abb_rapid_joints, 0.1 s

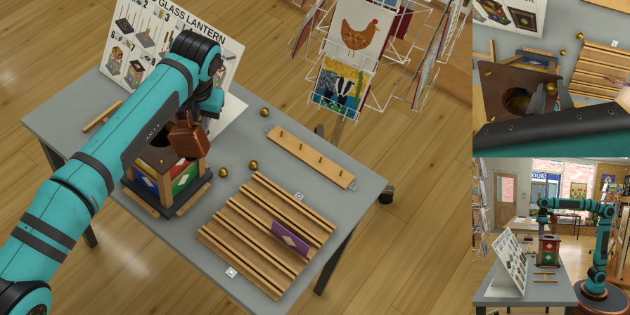R joints -10 -3 94 0 88 166, 620 97 214, 0 0 -100, 41 -91 0, 24. Camera 78 -397 1172, 46 32 -83, 62 -78 4
MoveAbsJ [-9.9,-2.9,94.4,-0.2,88.2,165.9], vmax, fine, tool0;
g_MoveTo 23.8;

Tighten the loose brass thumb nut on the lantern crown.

MoveAbsJ [-9.9,-2.9,94.4,-0.2,88.2,167.3], vmax, fine, tool0;
g_MoveTo 38.8;
